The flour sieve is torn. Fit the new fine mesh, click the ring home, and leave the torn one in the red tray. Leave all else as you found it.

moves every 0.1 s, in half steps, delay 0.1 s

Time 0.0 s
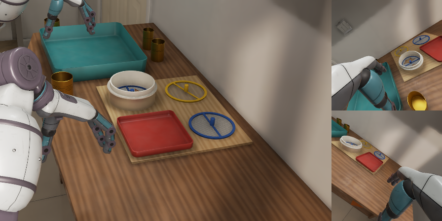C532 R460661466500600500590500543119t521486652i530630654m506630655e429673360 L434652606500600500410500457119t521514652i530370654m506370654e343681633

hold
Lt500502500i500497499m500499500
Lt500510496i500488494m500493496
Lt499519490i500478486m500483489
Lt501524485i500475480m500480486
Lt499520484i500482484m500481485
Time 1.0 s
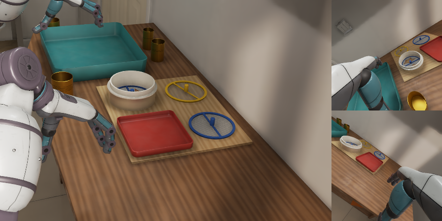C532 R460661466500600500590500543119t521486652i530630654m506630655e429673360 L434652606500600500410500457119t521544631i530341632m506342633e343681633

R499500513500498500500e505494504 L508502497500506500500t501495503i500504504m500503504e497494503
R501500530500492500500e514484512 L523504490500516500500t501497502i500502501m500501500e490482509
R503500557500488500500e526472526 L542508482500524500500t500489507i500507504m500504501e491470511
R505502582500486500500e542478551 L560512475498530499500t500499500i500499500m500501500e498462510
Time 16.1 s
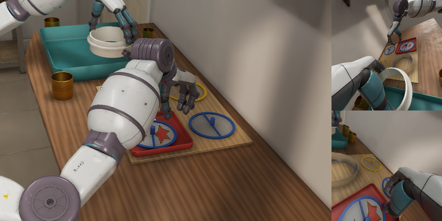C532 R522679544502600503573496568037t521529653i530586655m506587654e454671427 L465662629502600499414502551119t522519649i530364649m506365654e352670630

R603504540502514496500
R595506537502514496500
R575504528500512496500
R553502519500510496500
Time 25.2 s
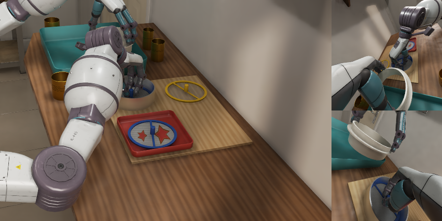C532 R484690587510599504557491581005t522543653i530566653m506570655e452674454 L465662629502600499414503551119t522519649i530364649m506365654e352671630

R501460498499500502500t499491500i500514500m500512499
R499432493498500504500t499489500i500516501m500514499
R494416483498500504500t499489500i500514501m500512500
R488424454497500503500t500494500
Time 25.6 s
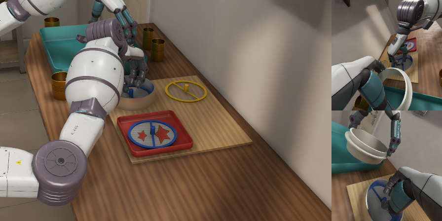C532 R484682586508600504558492581025t522535653i530579654m506580654e453669455 L465662629502600499414503551119t522519649i530364649m506365654e352671630

R483446424498500504500t500498500m500502500e510484448 L501500498
R481466404498500506500i499501500e509502424 L509500484501500503500
R478482396497500507500 L519500464504500506500
R476488393 L530502441506500507500
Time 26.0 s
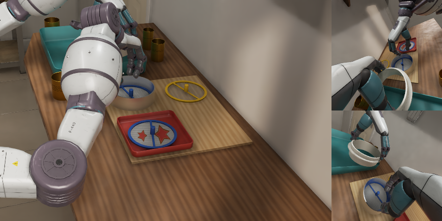C532 R481670573506600503558494581037t521529653i530586654m506586654e455665445 L465662628502600499414502551119t522519649i530364649m506365654e353670629

R476490395498500506500 L539502425506500507500
R477490398497500507500 L543506416505500509500e547488469
R479492407 L547508411503502508500e548486466
R484494429496500505500 L547512411503500508500
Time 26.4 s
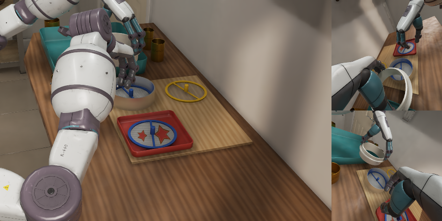C532 R476667551503600502558497581037t521529653i529587654m506586654e455666426 L473663614496600503414495551119t522519649i530364649m506365654e361669624

R489496452496500505500 L547514411505500509500
R495500476 L543516416506500507500
L540518423504500506500
L530514443504500506500
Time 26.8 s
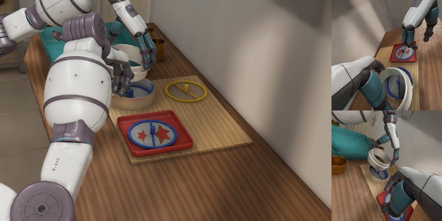C532 R473666540501600500558499581037t521529653i529587654m506586654e454666416 L482666595490599506415488550119t522519649i530364649m506365654e372667615

L520510461
L510504480501500503500
hold
hold
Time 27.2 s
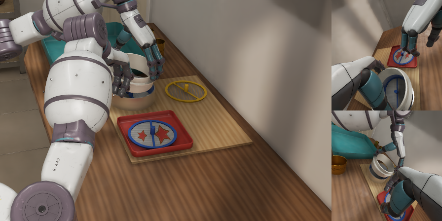C532 R473666540501600500558500581037t521529653i529587654m506586654e454666417 L487669586486599508415484550119t522519649i530364649m506365654e378666610

hold
hold
L499508502501502498500
L498516504503502497500
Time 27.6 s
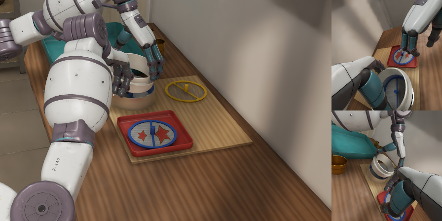C532 R473666540501600500558500581037t521529653i529587654m506586654e454666417 L487669586486599508415484550119t522519649i530364649m506365654e378666610

L498522504
L500520500
L503520497
L507516494
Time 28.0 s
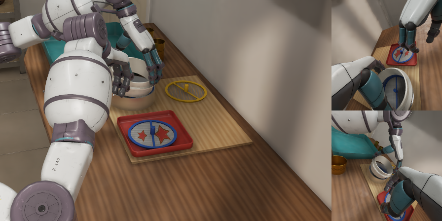C532 R473666540501600500558500581037t521529653i529587654m506586654e454666417 L487673587487599510415484551119t522519649i530364649m506365654e377669610

L506514496498500495500
L500514500497500492500
L493518506492500488500
L491520507489500485500
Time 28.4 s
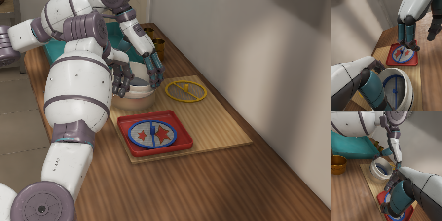C532 R473666540501600500558500581037t521529653i529587654m506586654e454666417 L488676586491599508415488551119t522519649i530364649m506365654e376672611

R500500500 L491522507490500483500e462544525
L491524505491500485500e463540522
L492522503493500491500
L497520503
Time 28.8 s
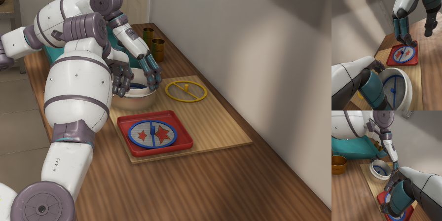C532 R473666540501600500558500581037t521529653i529587654m506586654e454666417 L486681587502600501414501551119t522519649i530364649m506365654e368681615

L500520500
L501522498
L500528500500500500500
L502534501
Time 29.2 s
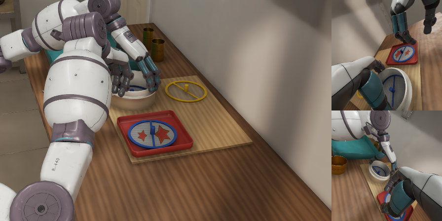C532 R473666539501600500558500581037t521529653i529587654m506586654e454666417 L486683587503600500414503551119t521519649i530364649m506365654e367683616

L502538501t501468504i499522505m500518501
L502538501
R504504502
L504534500
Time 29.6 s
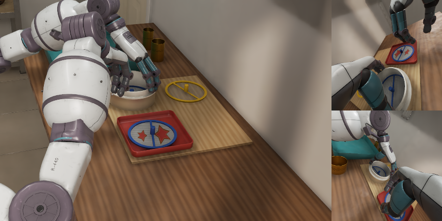C532 R472666539501600500558500581037t521529653i529587654m506586654e454666417 L485684587503600501414502551119t521517649i529362648m505363653e366684616

L504524500
L504510500
L504500500
L504492500
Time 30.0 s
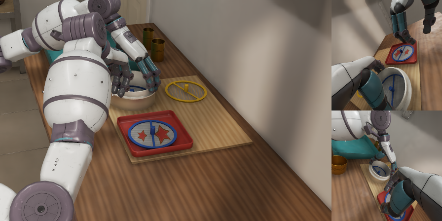C532 R473666539501600500558500581037t521529653i529587654m506586654e454666416 L486683587502600501414502552119t522517650i530362648m505363653e367683616

L503486499
L499484497
L498488499t497471504
hold
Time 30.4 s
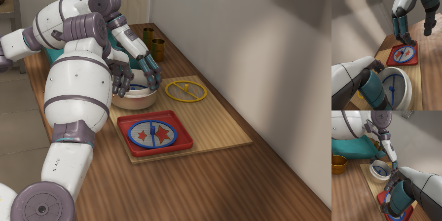C532 R473666539501600500558500581037t521529653i529587654m506586654e454666416 L486681587503600500414502551119t524517650i530361648m505363652e367683616

hold
hold
Lt497470503i500524506
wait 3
L500506500
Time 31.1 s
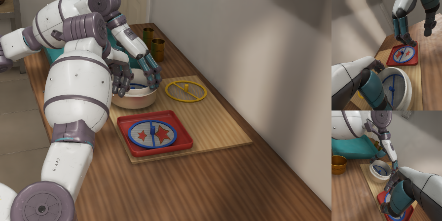C532 R473666540501600500558500581037t521529653i529587654m506586654e454666416 L486681587503600500414503551119t523517650i530361648m505363652e367682616

L500510500
L500512500t496471503m502520503
L500508500
hold
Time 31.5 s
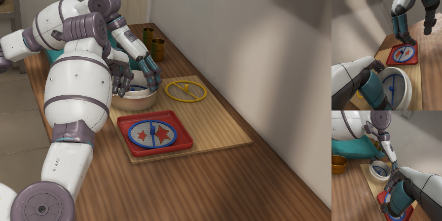C532 R473666540501600500558500581037t521529653i529587654m506586654e454666416 L486683587503600500414503551119t523517650i530361648m505363652e367683616

hold
L500502500
hold
L500504500
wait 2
L499506502t499485503i499512504m500511502
Lt501500500i500501500m500501500
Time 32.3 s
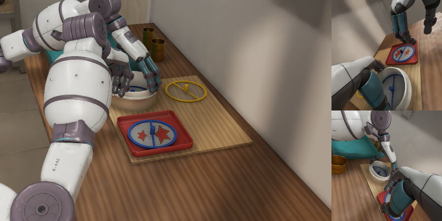C532 R473666539501600500558500581037t521529653i529587654m506586654e454666416 L486683587503600501414502551119t521516650i531361648m506362653e367683616

Lt500501500i500499500m500500499
L500506500t500501500m500500499
Lt500500499i500500499m500500499
Lt500500499i500500499m500499500
Lt500504497i500496496m500495497
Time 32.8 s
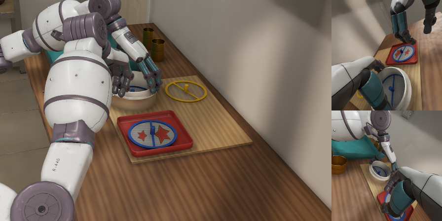C532 R473666540501600500558500581037t521529653i529587654m506586654e454666416 L486684587503600501414502551119t521520649i531359647m506360651e367684616

L499500502t500509493i499491492m500491492
L500496500t502515491i499489490m500491490
L500492500t500514492i499489491m500491491
L500476500t500508493i500491493m500492493
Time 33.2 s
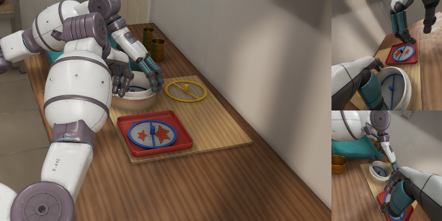C532 R473666540501600500558500581037t521529653i529587654m506586654e454666416 L486684587503600500414502551119t522530642i530351639m506352644e367684616

L497456501i500496497m500495496
L487428505
L474410515499500502500t500500499i500502502
L451414530e482454527
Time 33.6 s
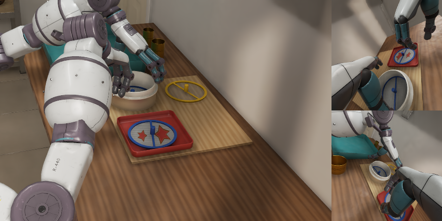C532 R473666540501600500558500581037t521529653i529587654m506586654e454666416 L485675588503600500414503551119t522538635i530343633m506345637e368679616

L437434539500500504500i500502502
L439456538
L457472526i500501501
L479488513
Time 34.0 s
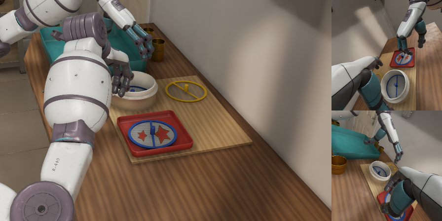C532 R473666540501600500558500581037t521529653i529587654m506586654e454666416 L474660595502600500414501551119t522538635i530345635m506345637e363672622

hold
hold
hold
hold
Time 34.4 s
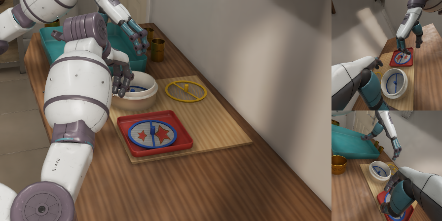C532 R473666539501600500558500581037t521529653i529587654m506586654e454666416 L471659596501600500414501551119t522538635i530346636m506345637e362672623

hold
L500500500
L500498500
hold
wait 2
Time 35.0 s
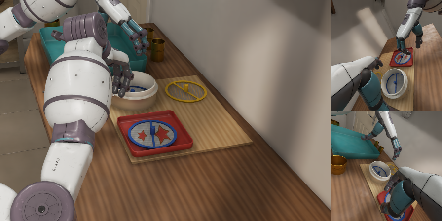C532 R473666540501600500558500581037t521529653i529587654m506586654e454666416 L471658596501600500414501551119t522538635i530346636m506345637e362672623

hold
hold
hold
hold
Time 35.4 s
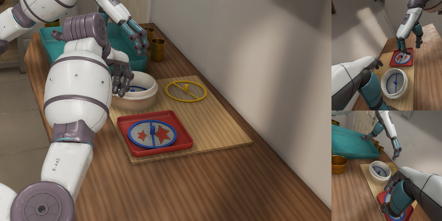C532 R473666540501600500558500581037t521529653i529587654m506586654e454666416 L471658596501600500414501551119t522538635i530346636m506345637e362672623

hold
hold
hold
hold
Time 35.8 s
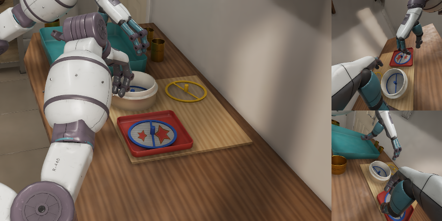C532 R473666540501600500558500581037t521529653i529587654m506586654e454666416 L471658596501600500414501551119t522538635i530346636m506345637e362672623

done
